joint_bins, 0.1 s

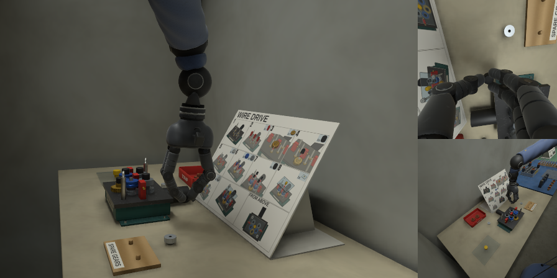R joints 120 47 -125 119 -71 15 -10, 649 -287 79, -6 2 -100, -98 20 7, 5, tips 0 -16 176, 15 11 177, -15 12 177. Torso joints 604. Camera 341 -1029 323, 44 89 -14, 90 -44 3

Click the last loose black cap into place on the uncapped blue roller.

131 127 132 133 127 131 148 0 128 128 128 128 128 128 128 128 128 128
